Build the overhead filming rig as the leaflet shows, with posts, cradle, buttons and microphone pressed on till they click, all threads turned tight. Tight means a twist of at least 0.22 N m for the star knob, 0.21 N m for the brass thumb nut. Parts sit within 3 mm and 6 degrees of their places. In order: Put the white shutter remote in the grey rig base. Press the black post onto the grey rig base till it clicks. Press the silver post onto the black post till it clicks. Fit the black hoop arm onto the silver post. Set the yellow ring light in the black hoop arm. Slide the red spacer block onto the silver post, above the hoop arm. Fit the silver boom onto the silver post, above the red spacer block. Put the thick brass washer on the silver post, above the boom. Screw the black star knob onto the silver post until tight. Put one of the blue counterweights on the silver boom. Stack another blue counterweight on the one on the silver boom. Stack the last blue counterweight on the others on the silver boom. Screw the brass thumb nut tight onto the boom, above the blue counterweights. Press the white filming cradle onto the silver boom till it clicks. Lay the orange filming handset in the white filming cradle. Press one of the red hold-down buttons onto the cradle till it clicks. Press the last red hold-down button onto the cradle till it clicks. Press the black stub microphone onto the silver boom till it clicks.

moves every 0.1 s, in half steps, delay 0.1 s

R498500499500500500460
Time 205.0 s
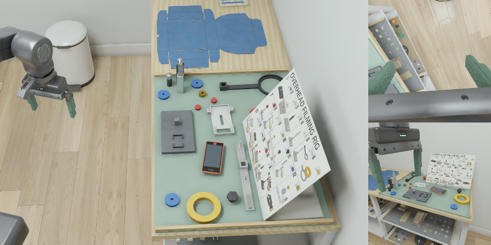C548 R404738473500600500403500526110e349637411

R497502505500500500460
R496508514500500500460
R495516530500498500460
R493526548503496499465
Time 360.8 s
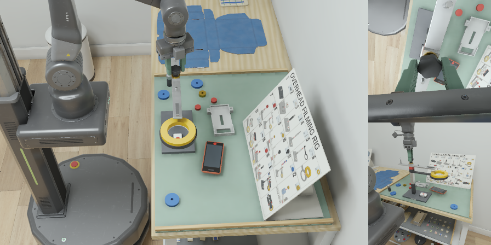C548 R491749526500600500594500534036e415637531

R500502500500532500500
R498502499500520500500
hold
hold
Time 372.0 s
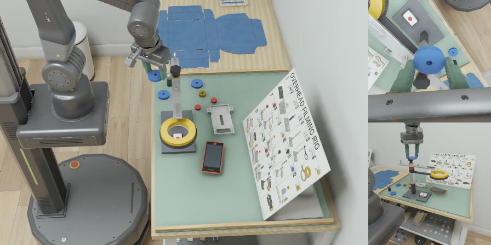C548 R477739516510598517414500551046e394636530

R544490598503494499500
R542494597
R537498593501498498500
R531502585
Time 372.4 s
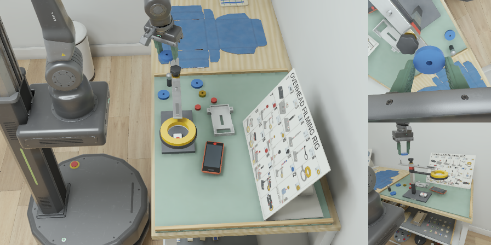C548 R486737537510598518412500548046e398636529

R522506562
R514506538
R508504517
hold
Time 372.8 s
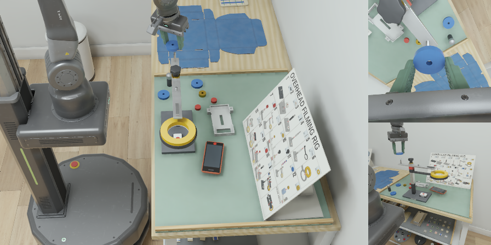C548 R490738548510598518412500547046e403636530

R500498500
R500498500500498500500
hold
hold
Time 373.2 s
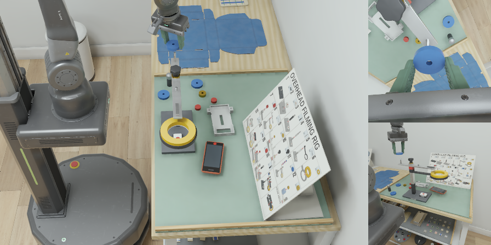C548 R490738549510598518412500547046e404636530

hold
hold
R499500497
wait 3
R502510501
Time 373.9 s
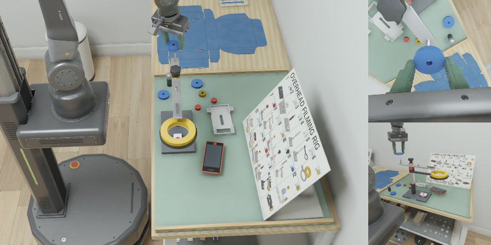C548 R490739548510598518412500547046e404636530

R503520502
R503526502
R500526500499500502500
R500520500
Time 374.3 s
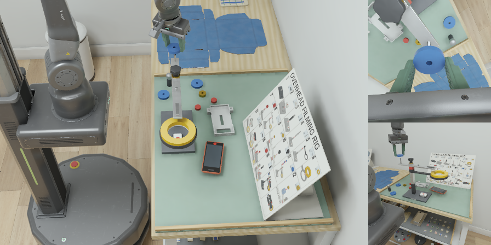C548 R491742549510598518412500547046e407636531

R500514500
R498508499
hold
hold
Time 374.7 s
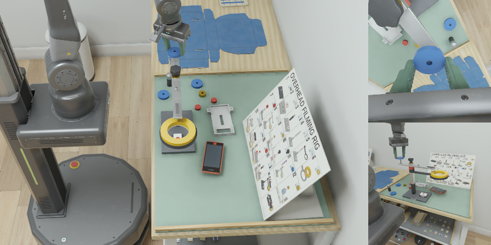C548 R491746549509598518412500547046e409637532

hold
R500508500
R500520500
R500530500
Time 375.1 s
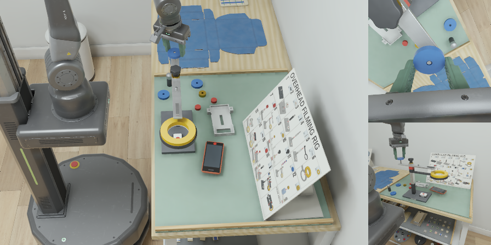C548 R491748549509598518412500547046e410637532

R500534500
R498530499
R498520499
hold
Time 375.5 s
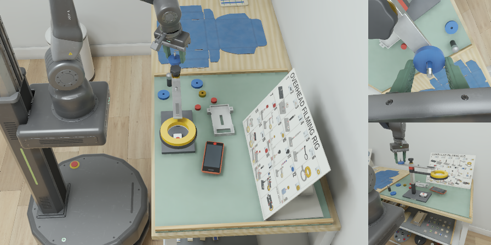C548 R491755549509598518412500547046e415637534

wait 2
R499502502500500500518
hold
R498500499
hold
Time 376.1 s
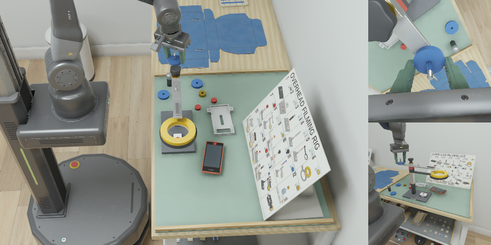C548 R491755549509598518412500547049e415637534

hold
R500488500
R500474500
R498460499
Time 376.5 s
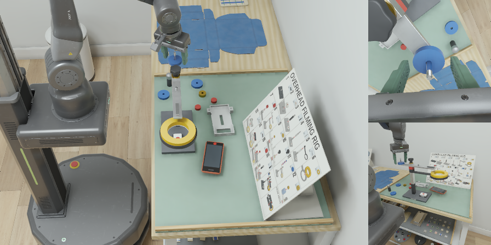C548 R491754549509598518412500547064e415637534

R501454503500502500504
R505474515497504501500
R514502530492504505500
R519538544486510510500
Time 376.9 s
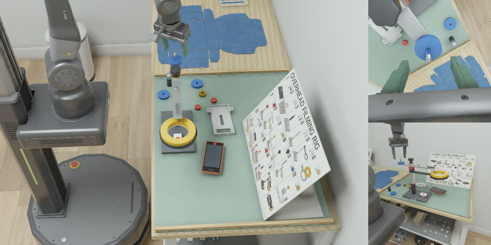C548 R492747550509598517412500548064e410637533

R520566549480516513500
R514580548477518514500
R503584543478518515500
R484584535478516515500
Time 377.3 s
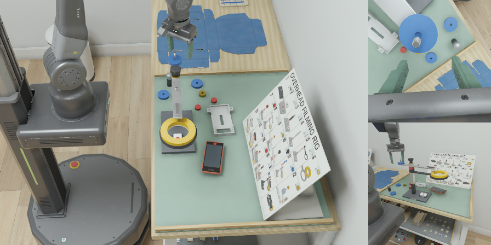C548 R496759560501600502418499557068e427640543

R468586527480516516500
R452584514485514512500
R443580506489510510500
R441580502494506506500
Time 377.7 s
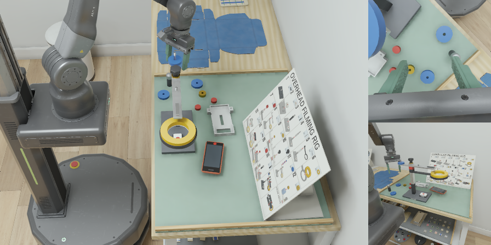C548 R490778567489599488425500567068e441648557

R448582502
R460578500
R472572499
R486554500
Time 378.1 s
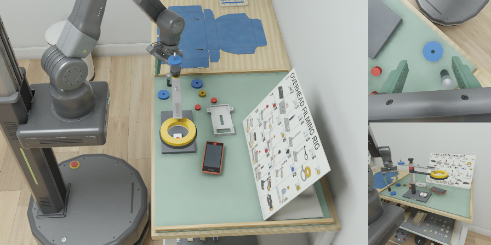C548 R479796567486598485427500569068e449655567

R496532499
R498514499
hold
hold
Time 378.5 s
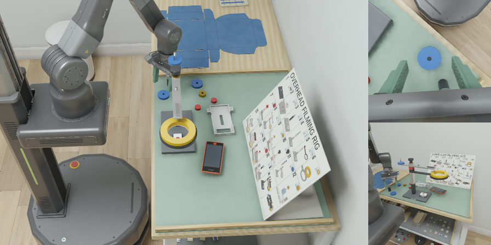C548 R477805567486598485427500568068e454661572

hold
hold
R498510496
R499524494
R501540496
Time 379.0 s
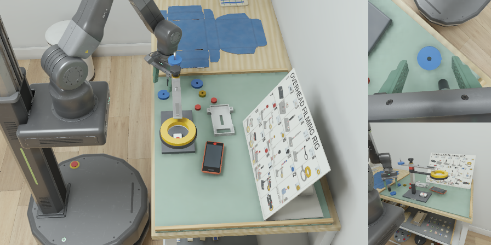C548 R477806567486598486427500568068e454661572

R499546497
R498540499501500498500
R498528499
R498514499
